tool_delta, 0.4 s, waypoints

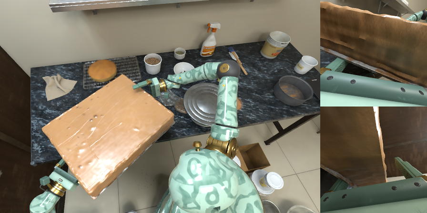R -105 692 518, -93 9 -35, -8 -100 -4, 110. L -341 759 198, 44 7 89, 90 0 -44, 110. Camera 1779, 2 84 54, 100 -2 0

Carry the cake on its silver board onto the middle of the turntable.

R467510423502508498499 L525556570507499502501
